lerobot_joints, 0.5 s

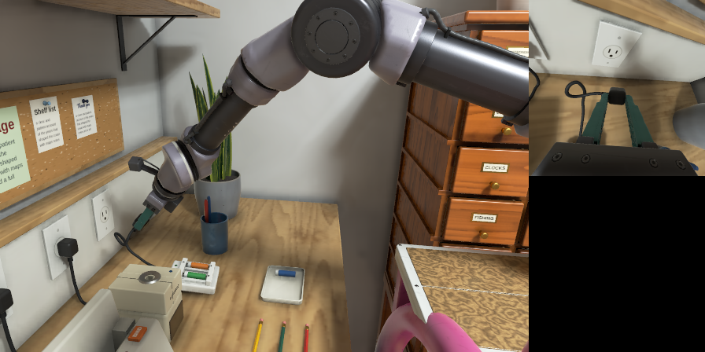R joints -86 65 -20 73 27 4 150, 490 729 126, 35 59 -73, 94 -18 30, 31. Camera -270 333 508, 94 14 -32, 15 -99 1
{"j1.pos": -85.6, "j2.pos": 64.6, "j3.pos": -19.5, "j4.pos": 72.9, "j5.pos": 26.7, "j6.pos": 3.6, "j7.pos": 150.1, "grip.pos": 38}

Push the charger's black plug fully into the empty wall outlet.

{"j1.pos": -84.1, "j2.pos": 68.0, "j3.pos": -14.9, "j4.pos": 78.7, "j5.pos": 20.2, "j6.pos": -42.5, "j7.pos": 149.7, "grip.pos": 27}
